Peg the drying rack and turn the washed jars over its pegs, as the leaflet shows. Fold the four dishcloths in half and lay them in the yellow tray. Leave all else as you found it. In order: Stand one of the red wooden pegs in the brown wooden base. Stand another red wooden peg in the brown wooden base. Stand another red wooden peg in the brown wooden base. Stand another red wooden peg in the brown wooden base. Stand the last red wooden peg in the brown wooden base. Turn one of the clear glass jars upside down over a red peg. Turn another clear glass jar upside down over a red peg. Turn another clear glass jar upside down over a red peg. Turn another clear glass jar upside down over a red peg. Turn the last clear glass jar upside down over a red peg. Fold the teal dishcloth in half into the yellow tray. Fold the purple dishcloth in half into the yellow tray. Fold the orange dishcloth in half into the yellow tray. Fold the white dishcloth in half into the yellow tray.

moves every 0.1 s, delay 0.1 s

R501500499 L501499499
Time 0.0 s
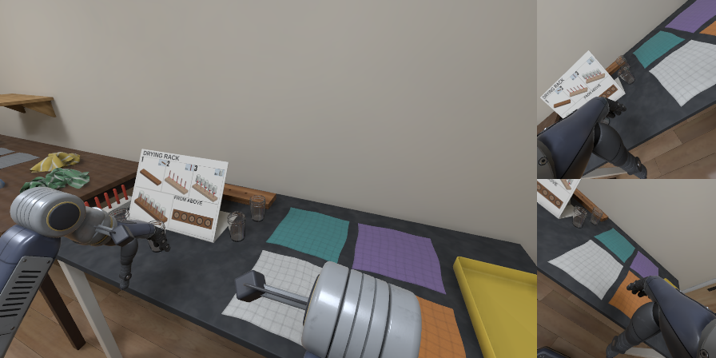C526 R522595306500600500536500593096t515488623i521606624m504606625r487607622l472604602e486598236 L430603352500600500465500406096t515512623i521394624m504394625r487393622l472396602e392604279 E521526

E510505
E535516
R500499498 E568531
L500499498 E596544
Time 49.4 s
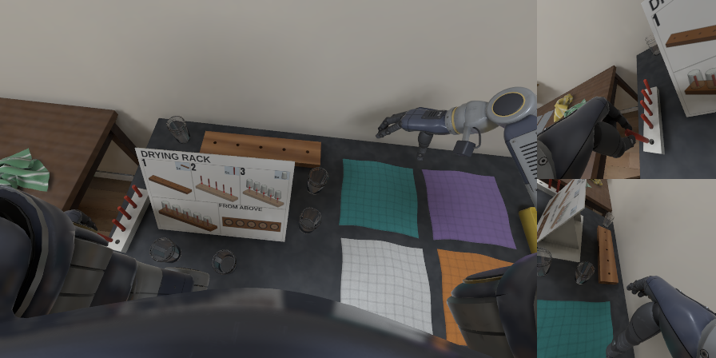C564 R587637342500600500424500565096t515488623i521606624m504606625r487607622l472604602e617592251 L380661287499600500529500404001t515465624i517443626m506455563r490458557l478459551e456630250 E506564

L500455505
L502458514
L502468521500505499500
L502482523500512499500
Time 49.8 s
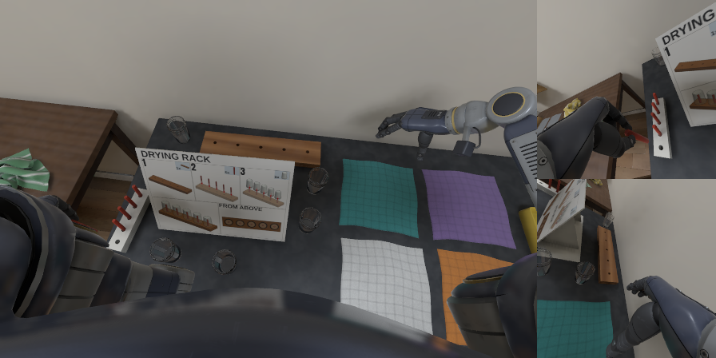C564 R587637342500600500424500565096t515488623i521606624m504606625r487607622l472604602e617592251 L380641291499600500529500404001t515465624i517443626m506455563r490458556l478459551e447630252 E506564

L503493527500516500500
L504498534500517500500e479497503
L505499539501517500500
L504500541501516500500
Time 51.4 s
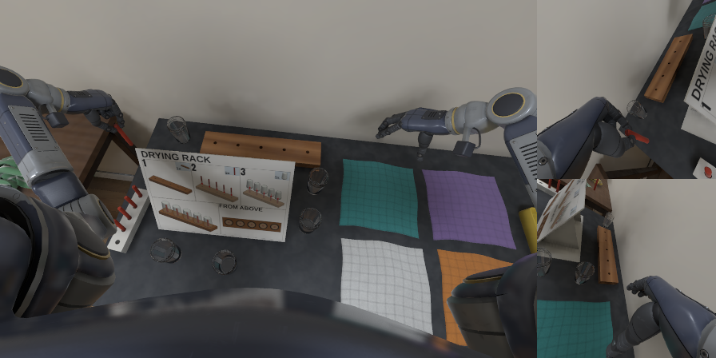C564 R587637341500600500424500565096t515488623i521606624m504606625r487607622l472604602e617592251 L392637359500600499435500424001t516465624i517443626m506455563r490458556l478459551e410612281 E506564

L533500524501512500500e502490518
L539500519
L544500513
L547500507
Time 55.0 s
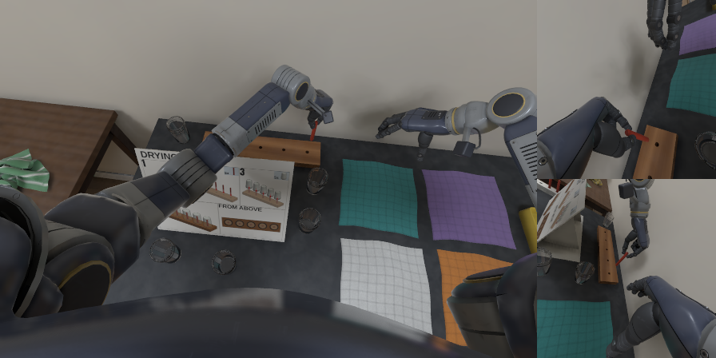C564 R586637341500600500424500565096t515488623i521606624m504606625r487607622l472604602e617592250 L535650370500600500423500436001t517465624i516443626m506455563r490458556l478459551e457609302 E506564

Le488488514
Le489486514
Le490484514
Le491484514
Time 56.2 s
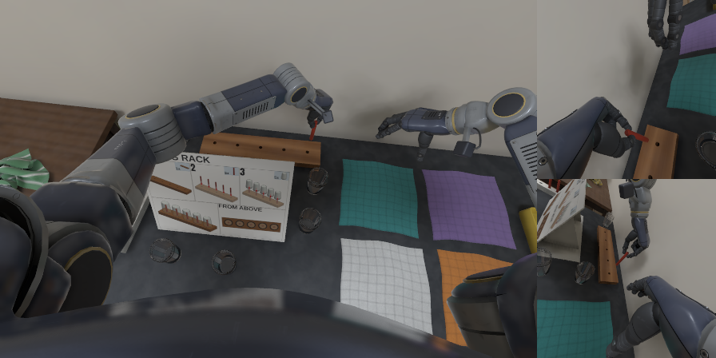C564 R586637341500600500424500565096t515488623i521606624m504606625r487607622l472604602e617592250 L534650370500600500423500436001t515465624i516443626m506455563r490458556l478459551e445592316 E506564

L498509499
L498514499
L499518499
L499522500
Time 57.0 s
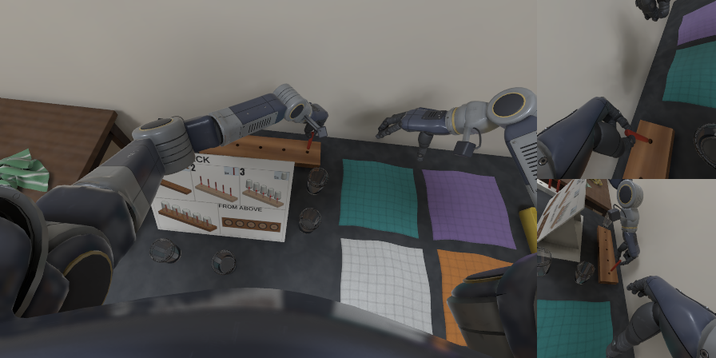C564 R586637341500600500424500565096t515488623i521606624m504606625r487607622l472604602e617592250 L534664371500600500423500436001t515465624i516443626m506455563r490458556l478459551e449597313 E506564

L498510500
L499505499
hold
hold
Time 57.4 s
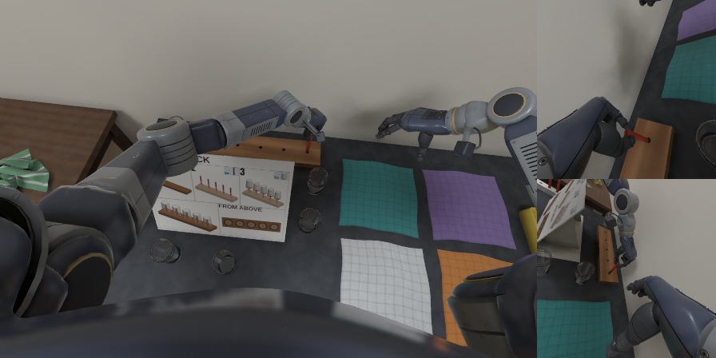C564 R586637341500600500424500565096t515488623i521606624m504606625r487607622l472604602e617592250 L534669371500600501423500436001t515465624i516443626m506455563r490458556l478459551e451598312 E506564

hold
hold
L498499498
L498498498
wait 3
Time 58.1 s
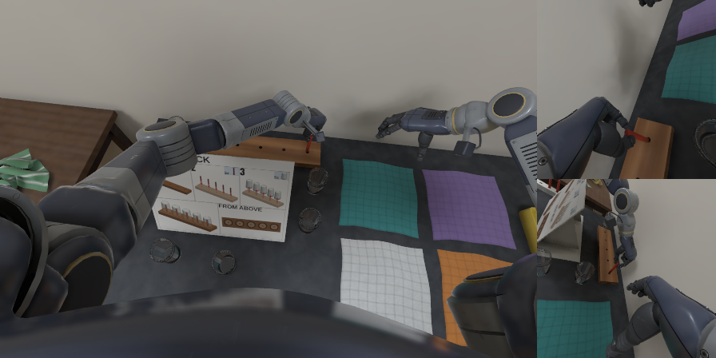C564 R586637341500600500424500565096t515488623i521606624m504606625r487607622l472604602e617592250 L534669371500600501423500436001t515465624i516443626m506455563r490458556l478459551e450598312 E506564

L500500499
L500501499
L500502499
L499503499
L499503498
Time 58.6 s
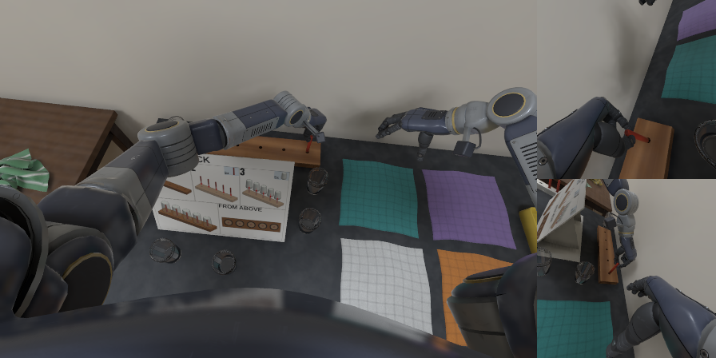C564 R586637341500600500424500565096t515488623i521606624m504606625r487607622l472604602e617592250 L534670371500600501423500436001t515465624i516443626m506455563r490458556l478459551e451598312 E506564

L499503498
L499504499
L499504499
L499504499
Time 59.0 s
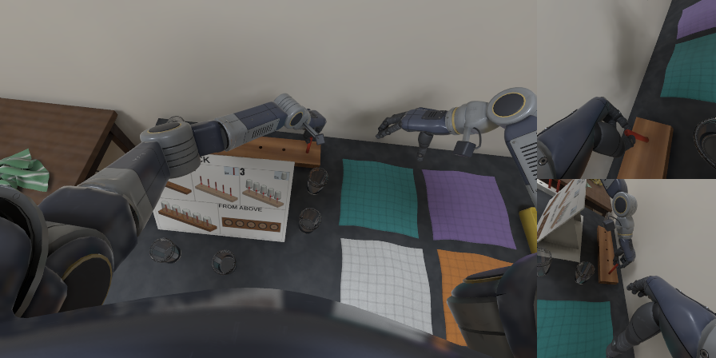C564 R586637341500600500424500565096t515488623i521606624m504606625r487607622l472604602e617592250 L534672371500600501423500436001t515465624i516443626m506455563r490458556l478459551e452599312 E506564

L499505499
L499505499
L499504498
hold
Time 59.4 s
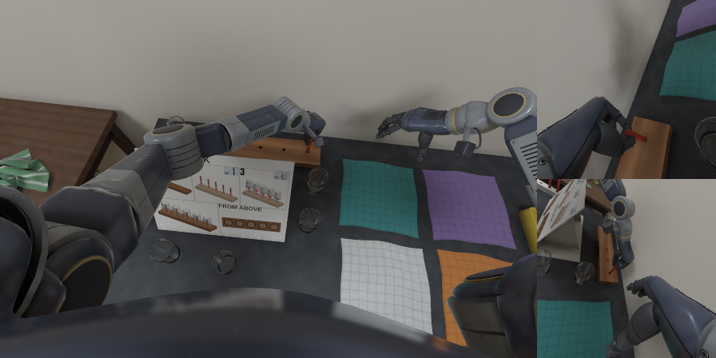C564 R586637341500600500424500565096t515488623i521606624m504606625r487607622l472604602e617592250 L535674371500600501423500436001t515465624i516443626m506455563r490458556l478459551e453599311 E506564

hold
hold
L499500499t502487495i502513495
L499502499t502486495i502514495
L499502499
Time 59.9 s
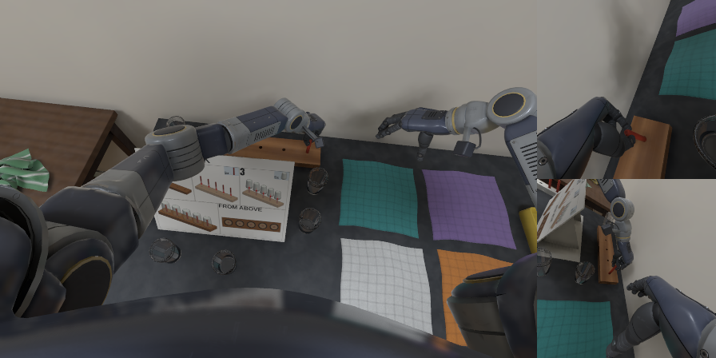C564 R586637341500600500424500565096t515488623i521606624m504606625r487607622l472604602e617592250 L535675371500600501423500436001t515465624i516443626m506455563r490458556l478459551e454600311 E506564

L498502498
L498502498
hold
L498503499
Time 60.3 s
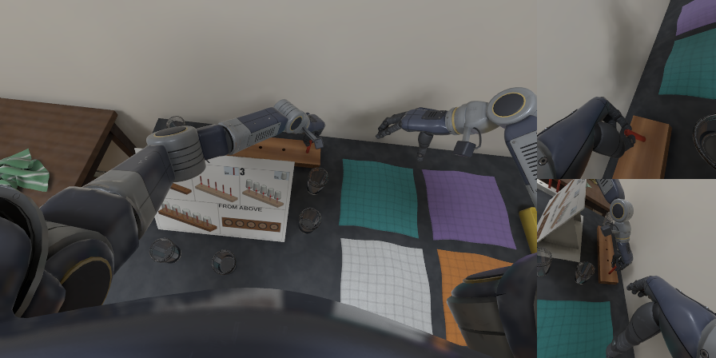C564 R586637341500600500424500565096t515488623i521606624m504606625r487607622l472604602e617592250 L535676371500600501423501436000t515465624i516443626m506455563r490458556l478459551e454600311 E506564

hold
L498503498
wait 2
L498502498t501490497i502511496
L498501498t501492498i501509497
L498500498t501494499i501507498
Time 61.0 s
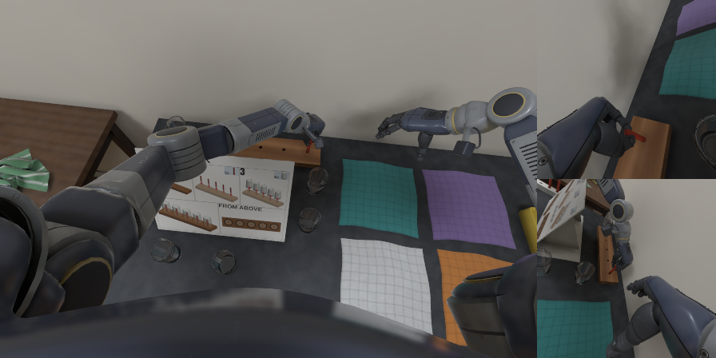C564 R586637341500600500424500565096t515488623i521606624m504606625r487607622l472604602e617592251 L535676372500600501423501436001t515465624i516443626m506455563r490458556l478459551e455600311 E506564

Lt501495499i501506498m500500501r500500501l500500501
L498500498i501505499m500500502r500500502
Lt501495499m500500503l501501502
L498499498t501496499i501504499m500501503r500501502l501501502
L498498498m500501503r500501502l501501502
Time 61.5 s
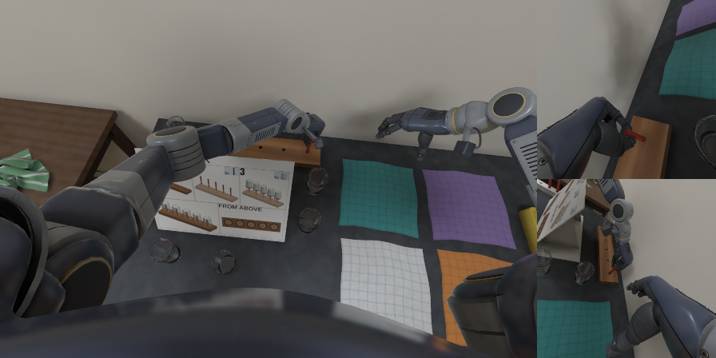C564 R586637341500600500424500565096t515488623i521606624m504606625r487607622l472604602e617592250 L535676371500600501423501436002t515466624i516443626m507456565r490458558l478459553e454600311 E506564

L498497499t500496499r500501502l500500502
L499496499m500500502r500500502
Lt500497499i500504499l500500501
Lr500500501
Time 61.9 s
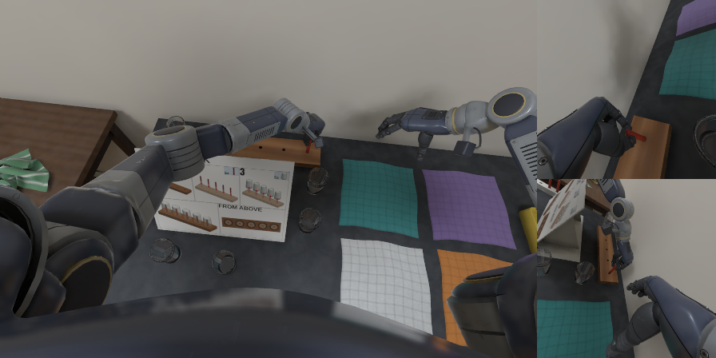C564 R586637341500600500424500565096t515488623i521606624m504606625r487607622l472604602e617592250 L534675371500600501423500436001t515466625i516443626m507456568r490459561l478460555e454600311 E506564

Lm500500501l501501501
hold
Lt501494498i501505498m500500501r500500501
Lt501489497i501509497m500500499r500500499
L499498499t501485495i502514495m500500497r500499498l500499498
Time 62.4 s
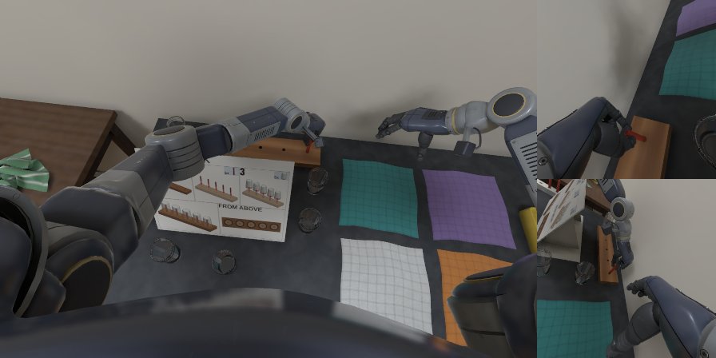C564 R586637341500600500424500565096t515488623i521606624m504606625r487607622l472604602e617592250 L534675371500600501423500436001t515466624i516443626m507456570r490459562l479461556e454600311 E506564

L499496499r500500497
L499493498t502485495i503515494m500500497r500500497l500499498
L498491498m500500497r500499497l500499498
L498490499l500499498
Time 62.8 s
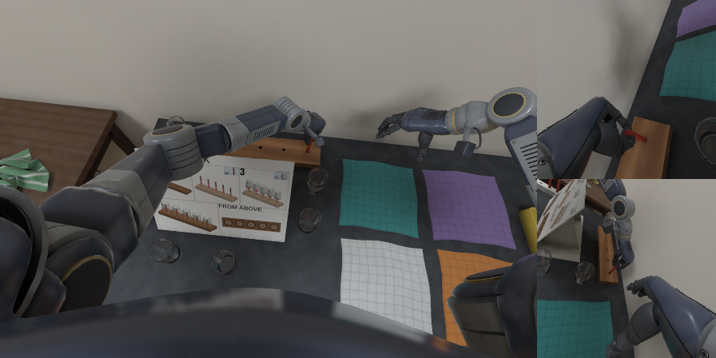C564 R586637341500600500424500565096t515488623i521606624m504606625r487607622l472604602e617592250 L535673371500600501423501436000t515465624i516444626m507456566r490459559l478459554e453599311 E506564

L498491499
L499492499m500499498r499499499l500499499
hold
hold
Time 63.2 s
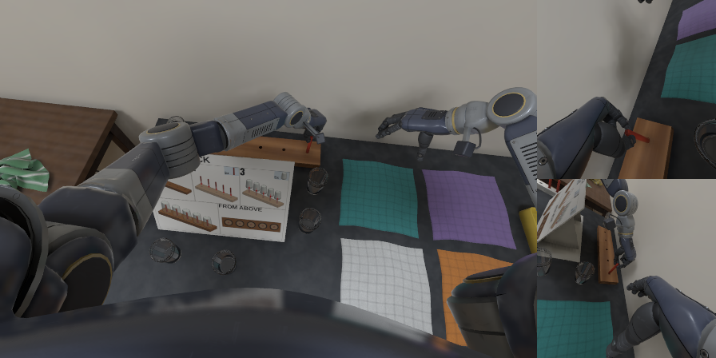C564 R586637341500600500424500565096t515488623i521606624m504606625r487607622l472604602e617592250 L534670371500600501423501436001t515465624i517444626m507456563r490457557l478458552e451599312 E506564

hold
L499500498
L499502498
L499504499
L499505499
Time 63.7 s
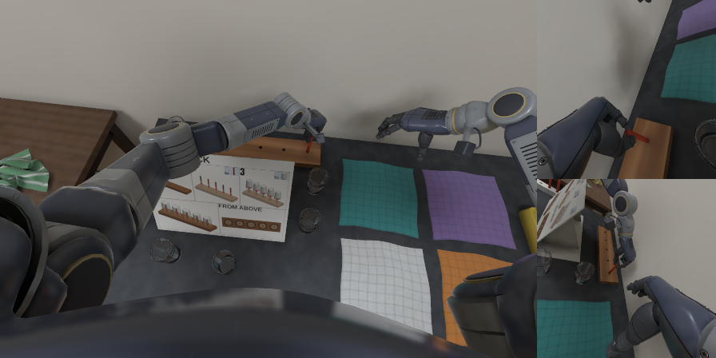C564 R586637341500600500424500565096t515488623i521606624m504606625r487607622l472604602e617592250 L535671371500600501423501436001t515465624i517444626m507455563r489457556l478458551e452599312 E506564

L498507498
L498509498
L498511498
L498509498
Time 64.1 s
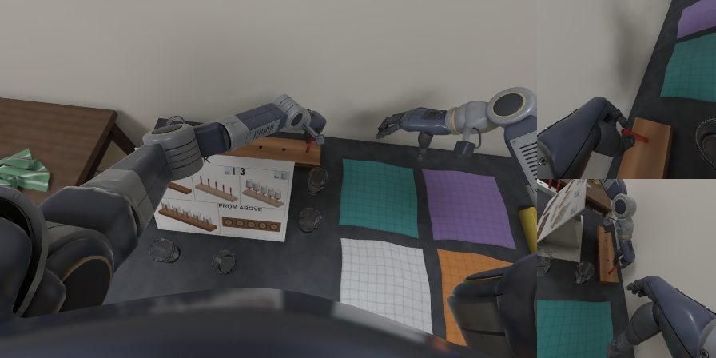C564 R586637341500600500424500565096t515488623i521606624m504606625r487607622l472604602e617592251 L535673372500600501423501436000t515462623i517447625m507455563r489457556l478458551e453599312 E506564

Lt501492497r500500499
hold
Lt499501502i499499502m500501512r501503510l501503508
hold
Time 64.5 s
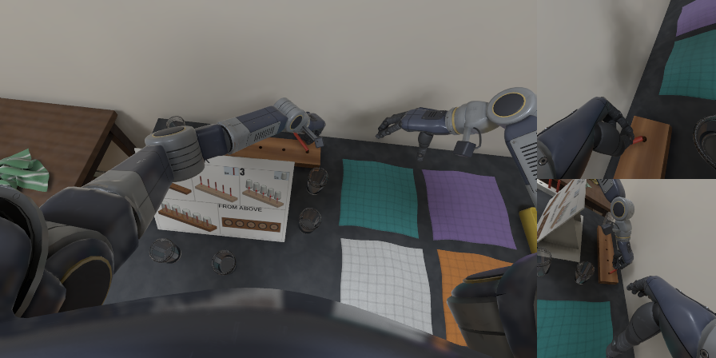C564 R586637341500600500424500565096t515488623i521606624m504606625r487607622l472604602e617592250 L534675371500600501423500436000t516460623i518449624m507455563r490457556l478458551e453600311 E506564

L499500499t499499501i499501501
Lt500496500
L499500499t501490497i502511496m500500499r500500499l500500499
Lt502486495i502513495m500500497r500500497l501500497
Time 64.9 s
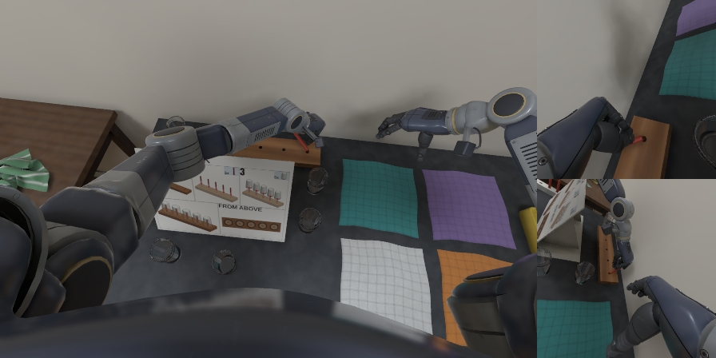C564 R586637341500600500424500565096t515488623i521606624m504606625r487607622l472604602e617592250 L534675371500600501423500436000t514461625i517449625m507456574r490460566l479461559e454600311 E506564

Lt501496499i500501500
Li500499500m500500497r500499498l500499498
Lt501496499i500498500m499500500r499499500l500500501
Lr499500501
Lt501497499i500498500m500500502r500500502l500500502
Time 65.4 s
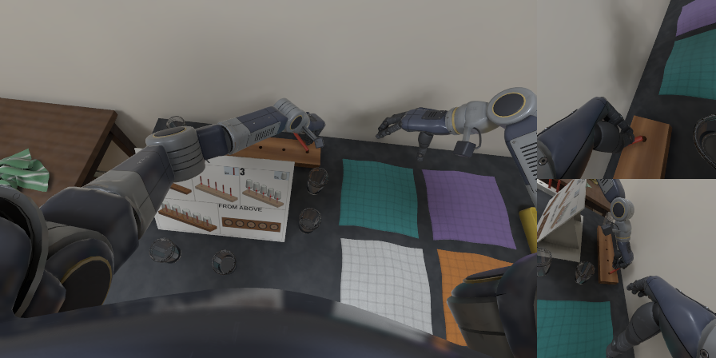C564 R586637341500600500424500565096t515488623i521606624m504606625r487607622l472604602e617592250 L534675371500600501423500436000t514461625i517450625m506456571r490459563l479461557e454600311 E506564

Lm500500502
Lr500500501l500500501
Li500499500m500500501
Lt500496499
hold
hold
hold
hold
hold
Lt501497499
Li500498500
hold
Lt501496499i500499500
hold
hold
Lt500496499
hold
hold
Li500498500
hold
hold
hold
Lt501497499
hold
hold
Lt500496499
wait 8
Lt501497499
hold
hold
Lt500496499
Lm500500499
hold
hold
hold
hold
hold
Lt501497499
hold
hold
Lt500496499
Lr500500499l500500499
hold
hold
hold
hold
Lt500497499
hold
hold
hold
Lt501496499
hold
hold
hold
Li500498500
hold
Li500498500
Lt500497499i500498500
Li500498500
Li500498500
hold
L499497499m500500499
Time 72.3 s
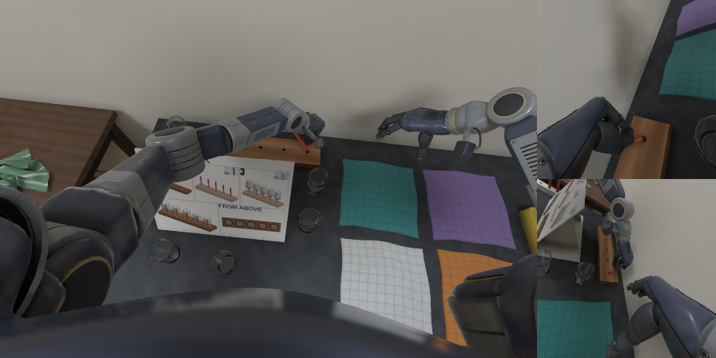C564 R586637341500600500424500565096t515488623i521606624m504606625r487607622l472604602e617592250 L534675371500600501423500436000t514462625i518450625m506456573r490460564l478461558e454600311 E506564

L499489499
L498479499
L498469498t501496499
L499461498i500498500
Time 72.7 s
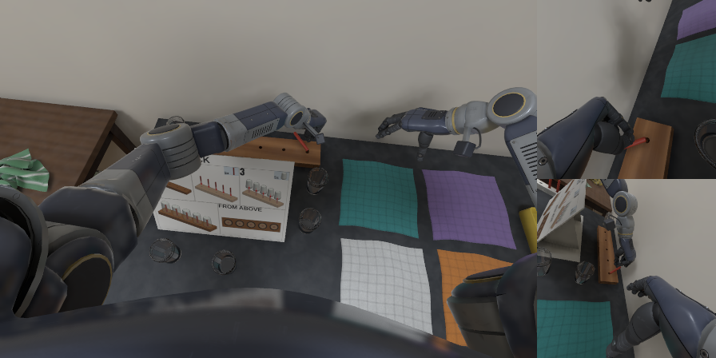C564 R586637341500600500424500565096t515488623i521606624m504606625r487607622l472604602e617592250 L534669371500600501423500436000t514462625i518450625m506456572r490460564l478461558e452599311 E506564

L499454499t501501499i500493501m500500501e489484511
L496450499t500509500i499485502m500500502r500500501l501500501
L487451499t500514500i499481501m500500502r500500502
L477458500t500511500i498483500l500500501
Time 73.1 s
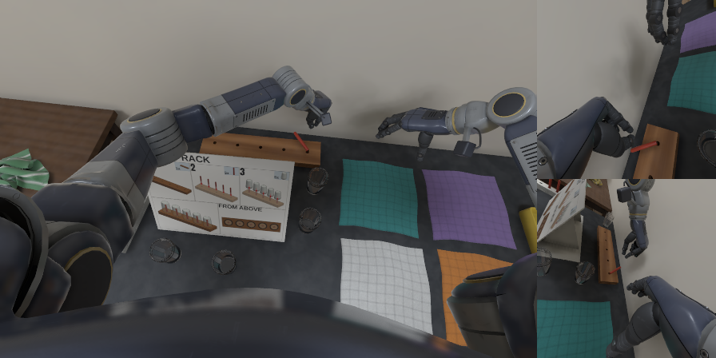C564 R586637341500600500424500565096t515488623i521606624m504606625r487607622l472604602e617592250 L533649371500600501423501436002t514467624i518443627m506456573r490460565l479461558e445593315 E506564

L464471500i498492498m500500501l500500501
L453484500t500501500i499498499e463499494
L448494500i499500499e461502489
L448498500t500499500e464505485
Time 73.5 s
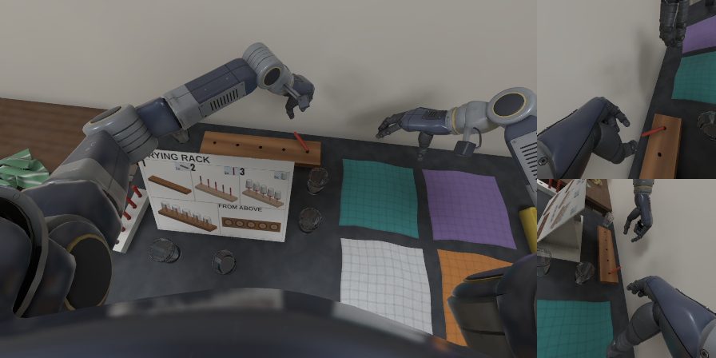C564 R586637341500600500424500565096t515488623i521606624m504606625r487607622l472604602e617592250 L517638371500600501423501436016t515475624i516432626m506456574r490460566l479461560e431591315 E506564

L449500499i499500500e466506482
L448500500e468504482
L448500500e471503481
L449500500t500499500e474503480
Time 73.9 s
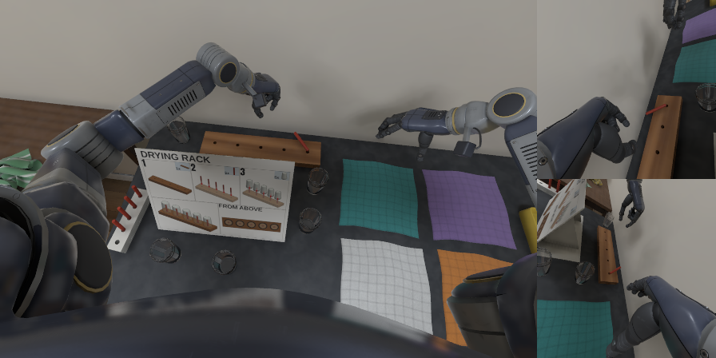C564 R587637341500600500424500565096t515488623i521606624m504606625r487607622l472604602e617592250 L494638372500600501423501436015t515474624i515432626m506456574r490460566l479461560e415594306 E506564

L448500500e476502480
L448500500e478502480
L448500500e480501481
L449500500e482500482
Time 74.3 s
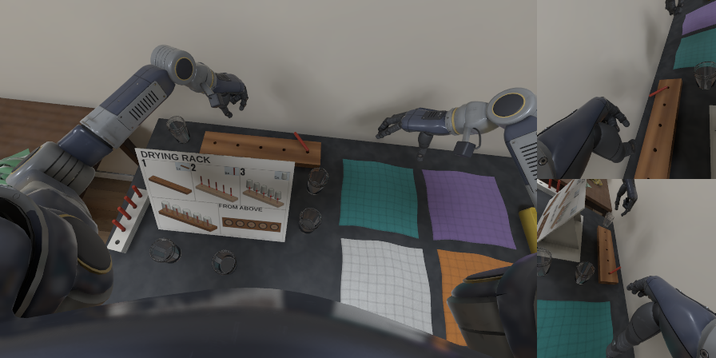C564 R587637341500600500424500565096t515488623i521606624m504606625r487607622l472604602e617592250 L471638372500600501423501436014t515473624i515432626m506456574r490460566l479461560e404596296 E506564

L449499501e485498484
L448499500e487498485
L448499500e488497487
L449500500e489496489
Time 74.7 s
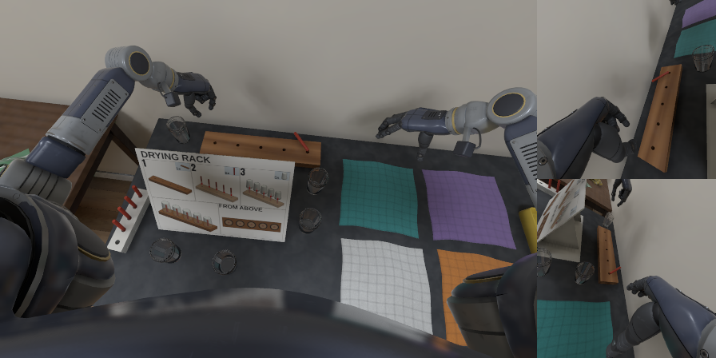C564 R587637341500600500424500565096t515488623i521606624m504606625r487607622l472604602e617592250 L448638372500600501423501436014t515473624i515432626m506456574r490460566l479461560e396595288 E506564

L449500501
L449500500
L449500499499500500500
L449500497e492491497
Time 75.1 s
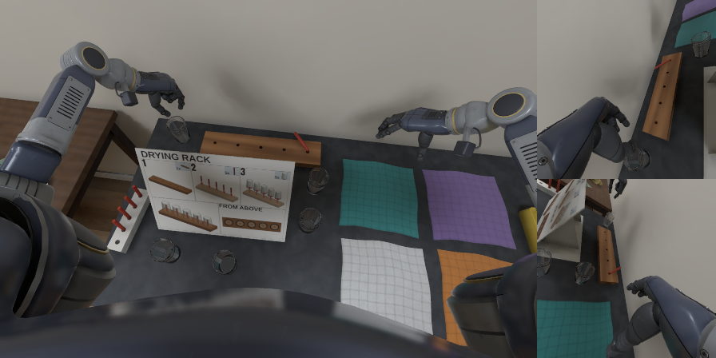C564 R587637341500600500424500565096t515488623i521606624m504606625r487607622l472604602e617592250 L428638373500600501423501436014t515473624i515432626m506456574r490460566l479461560e392594283 E506564

L450500493
L452500487500499501500
L458500481500495501500
L465501478500490502500
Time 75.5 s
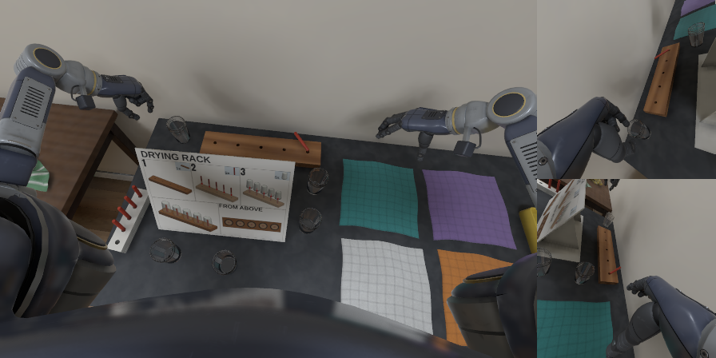C564 R587637341500600500424500565096t515488623i521606624m504606625r487607622l472604602e617592250 L404638369500600500424500435014t515473624i515432626m506456574r490460566l479461560e389592279 E506564

L474501476500486502500e492505470
L481501474500484502500
L485501473499483502500
L488502472499483502500
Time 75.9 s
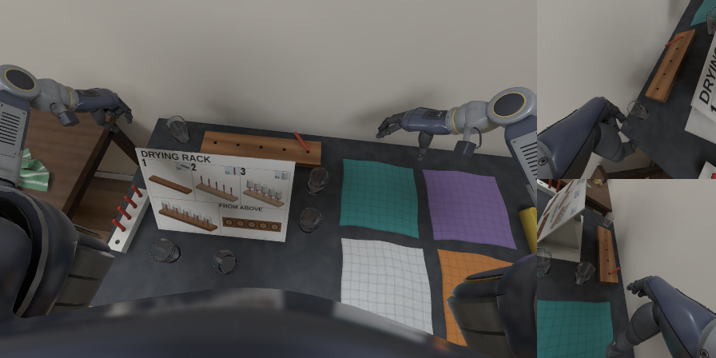C564 R587637341500600500424500565096t515488623i521606624m504606625r487607622l472604602e618592251 L393639360498600500437499422014t515473624i515432626m506456574r490460566l479461560e386594265 E506564

L490502470500483503500
L493502468500483503500e507511464
L496502467500483502500e509510465
L497502468500484502500
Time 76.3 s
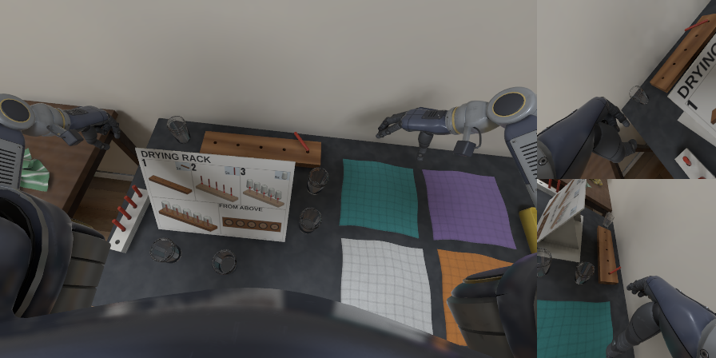C564 R587637341500600500424500565096t515488623i521606624m504606625r487607622l472604602e617592251 L388640345494600498464496407014t515473624i515432626m506456574r490460566l479461560e388600249 E506564

L498501475500487501500
L499500482499491501500
L500500486499493501500e515514492
L499500485500493501500e541538504
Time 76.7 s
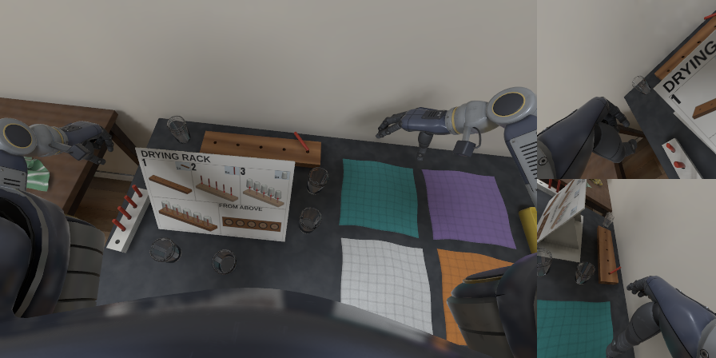C564 R587637342500600500424500565096t515488623i521606624m504606625r487607622l472604602e617592251 L387641336492600497480496402014t515473624i515432626m506456574r490460566l479461560e393605238 E506564

L498501478500489502500e565552512
L499503469499485502500e575547516
L499503464499483502500e572534516
L498503464499483502500e564521515
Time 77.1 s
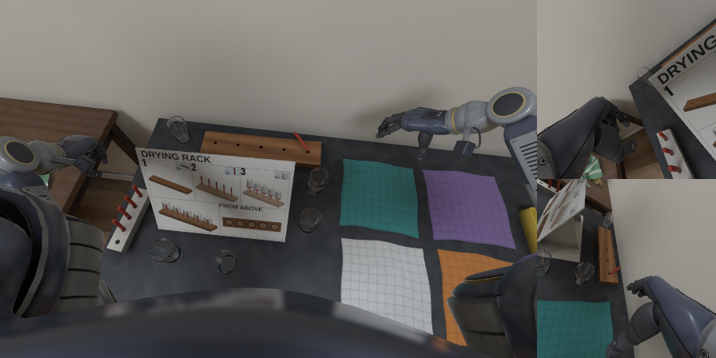C564 R587637342500600500424500565096t515488623i521606624m504606625r487607622l472604602e617591251 L387642324491600496500496400014t515473624i515432626m506456574r490460566l479461560e418623241 E506564

L497502465499483502500e556512514
L497503465498483502500e550506512
L497503467498484502500e542503510
L498502471499486502500
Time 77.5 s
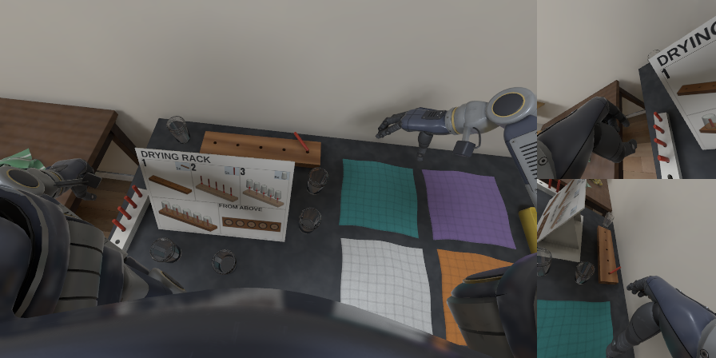C564 R587637342500600500424500565096t515488623i521606624m504606625r487607622l472604602e617592251 L386643309490599493527496404014t515473624i515432626m506456574r490460566l479461560e445630247 E506564

L499502477499489502500
L498501482499492502500
L498501490499496501500
L499501496
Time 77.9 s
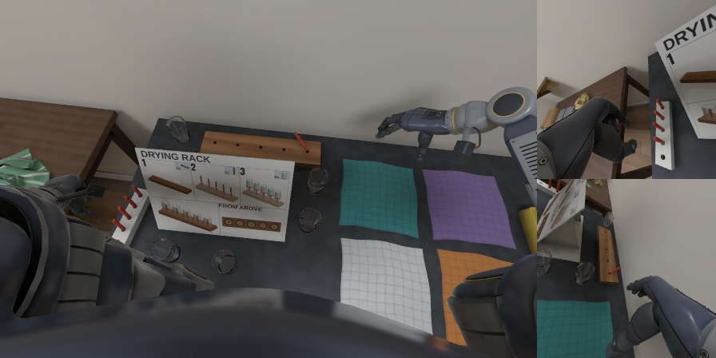C564 R587637342500600500424500565096t515488623i521606624m504606625r487607622l472604602e617592251 L385643300488599490542496409014t515473624i515432626m506456574r490460566l479461560e457630250 E506564

hold
hold
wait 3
L500500500
hold
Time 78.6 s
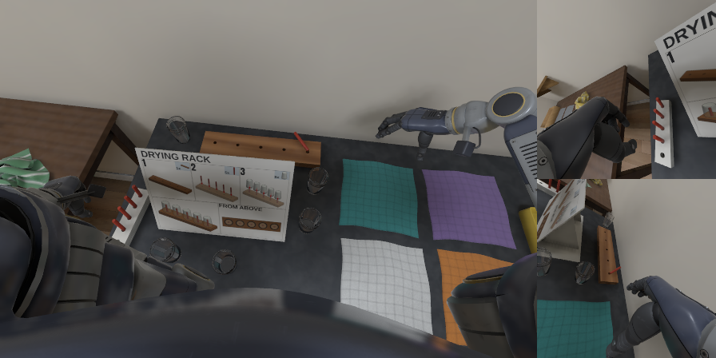C564 R587637342500600500424500565096t515488623i521606624m504606625r487607622l472604602e617592251 L385644300488599489542495409014t515473624i515432626m506456574r490460566l479461560e458629250 E506564

L499501500
hold
hold
R499501499 L499501499501499500500
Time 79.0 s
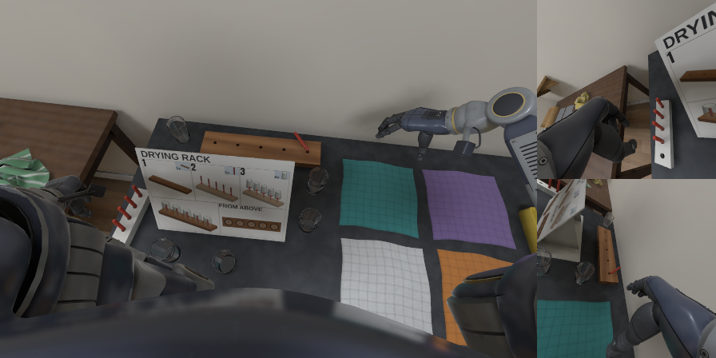C564 R587637342500600500424500565096t515488623i521606624m504606625r487607622l472604602e617592251 L385644300488599489542495409014t515473624i515432626m506456574r490460566l479461560e458629250 E506564

R499506499e500507501 L500506499e500507500
R500514499e500515501 L500515499500500500500e499516499
R500521499e500521501 L500522499e500520500
R499525499e499523500 L499525499e503520501
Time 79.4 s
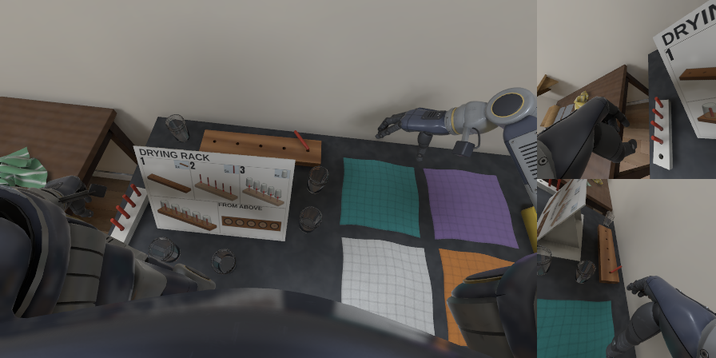C564 R587637342500600500424500565096t515488623i521606624m504606625r487607622l472604602e617592251 L385644300488599490542496410014t515473624i515432626m506456574r490460566l479461560e458629250 E506564

R499524499e499523500 L499525499e503520501
R500520499e499521501 L500522499e501520500
R500518499e500519501 L500519499e499520499
R499515499e501518501 L499515499e496520499
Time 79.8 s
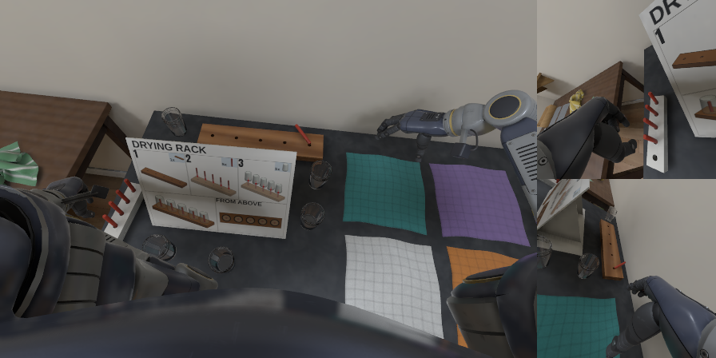C564 R587639342500600500424500565096t515488623i521606624m504606625r487607622l472604602e617592251 L385646300488599490542496409014t515473624i515432626m506456574r490460566l479461560e459629250 E506564

R499508499e502512501 L499509499e494517500
hold
hold
hold
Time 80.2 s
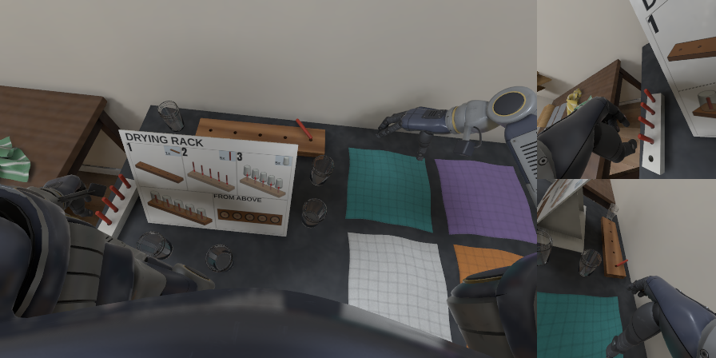C564 R587637342500600500424500565096t515488623i521606624m504606625r487607622l472604602e617591251 L385644300488599490542496409014t515473624i515432626m506456574r490460566l479461560e458629250 E506564

hold
hold
Rm500498500 L499500499
Ri498500500m500481499r500489501l500498501
Ri496500500m500456485r500458494l502476507
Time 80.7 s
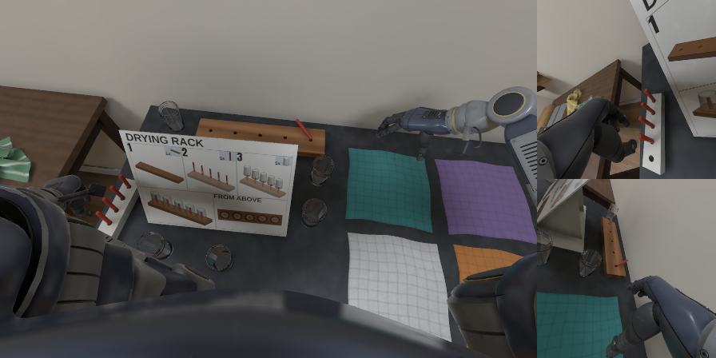C564 R587637342500600500424500565096t515488623i521606624m504604625r487606622l472604602e617591251 L385644300488599490542496409014t515473624i515432626m506456574r490460566l479461560e458629250 E506564

Ri495500500m502446462r502437467l506446496
Rm502460457r503451448l507440468
Ri498500500m502484470l505463455
Rl501490466
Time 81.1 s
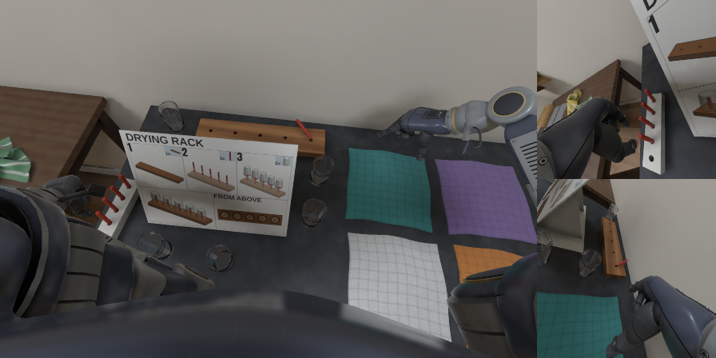C564 R587637342500600500424500565072t515488623i516604624m506545585r490540580l478541585e617591251 L385644300488599490542496409014t515473624i515432626m506456574r490460566l479461560e458629250 E506564

Rm500499494l500500486
Rt500501500i500499500m500500496r500501495l500501494
R498500500501499500500t500509501i500491501m500500497
R495501502502496500500t500514501i500488501
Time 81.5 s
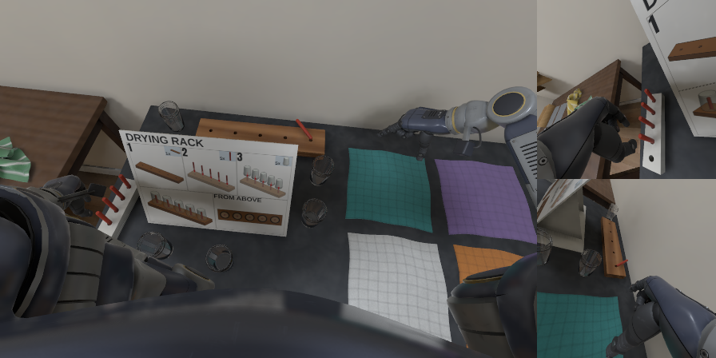C564 R587637342500600500424500565071t515488623i515605624m506544576r490540569l479538562e617591251 L385644300488599490542496409014t515473624i515432626m506456574r490460566l479461560e458629250 E506564

R491502504504493499500t500515501i500485501r500500499
R488502505506491499500t500513500i500486500
R485503507507489499500t500513500i500487500
R484504508507487499500t500513500i500488500
